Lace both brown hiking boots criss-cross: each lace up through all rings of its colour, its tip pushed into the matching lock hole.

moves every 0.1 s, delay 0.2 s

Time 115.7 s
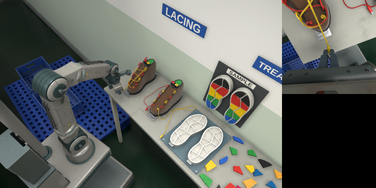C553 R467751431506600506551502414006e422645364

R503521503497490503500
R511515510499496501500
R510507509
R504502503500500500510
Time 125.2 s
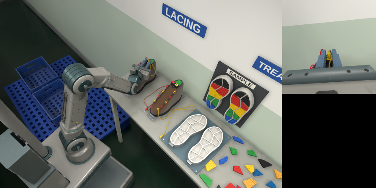C553 R514715469544500590590499456017e442650375

R489489476
R489483477
R492486484
R497493493
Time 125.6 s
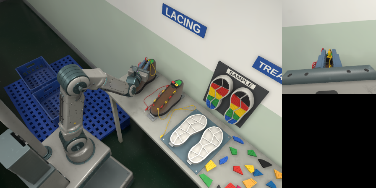C553 R510711462544500590590499456017e434647369

R500499499
hold
hold
R498500495500500509500
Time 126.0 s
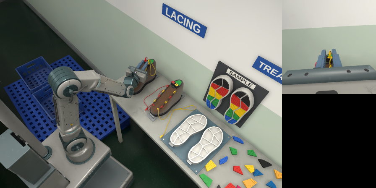C553 R509708459544500590590499456017e432647367

R494500487501500523500
R491500480502500533500
R491502479502501538500
R493505478501503539500
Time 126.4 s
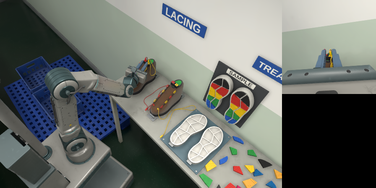C553 R507708456544508590588519456017e425645362

R493506478501505538500
R494508478501507538500
R496510479500508539500
R498512479500510539500
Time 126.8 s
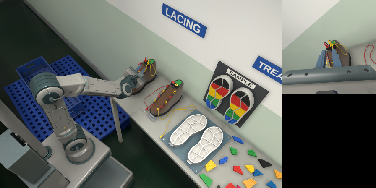C553 R503710446538528588561563453017e416645356

R500515480499512539500
R501517481498515538500
R503519482497517537500
R504519484497519536500
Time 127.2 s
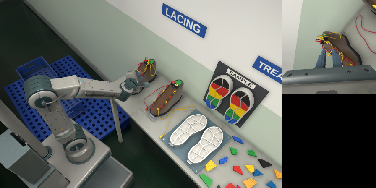C553 R502715437531547583510585448017e414645355

R505520485496521536500
R505520485495524534500
R506520484494526532500
R505520484493527531500
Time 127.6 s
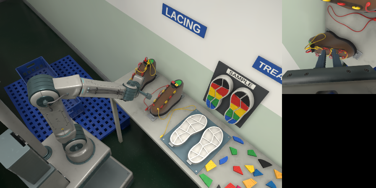C553 R504724430524565572452573451017e418645357

R506520484491529530500
R505520485490531527500
R505520485489533525500
R505520484488535523500
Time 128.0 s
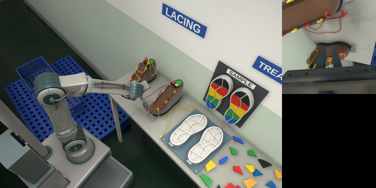C553 R506732424518581556411537474017e423645359

R506520484488536520500
R505520486487537517500
R505520487486538515500
R504523490489529510500
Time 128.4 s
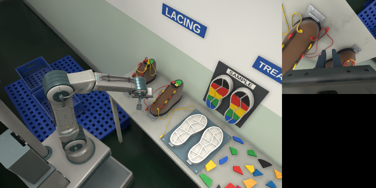C553 R508741417512593534402506520017e430646363

R502525493494514503500
R500520496497504500500
R500508499499501499500
hold
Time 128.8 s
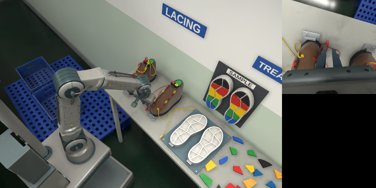C553 R509751413509598517414500550017e436647367

hold
R500502500
R501509500
R501517500
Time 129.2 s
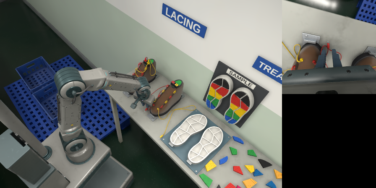C553 R510752413510598517414500551017e436647368

R502520500
R501518500
R500511499
hold
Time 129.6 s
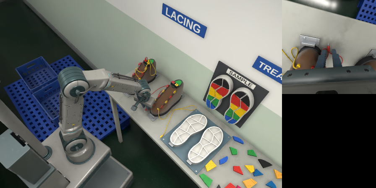C553 R510758413510598517414500551017e441649370

R500500500
hold
hold
R500502499
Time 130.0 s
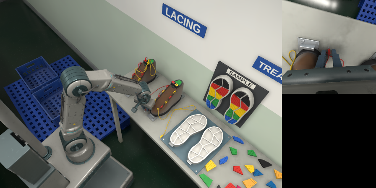C553 R510760413510598517414500551017e441649370

R499504499
R499506499
R499506499
R499506499
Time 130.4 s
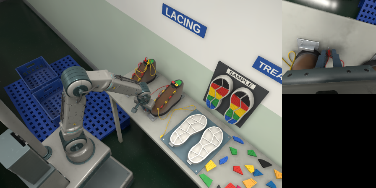C553 R510762413510598517414500551017e442649370

R500500500
hold
hold
hold
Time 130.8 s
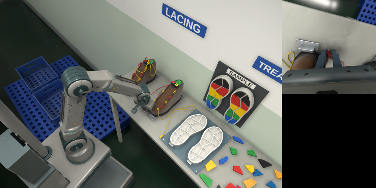C553 R510762413510598517414500551017e442649370

hold
hold
hold
R500499500
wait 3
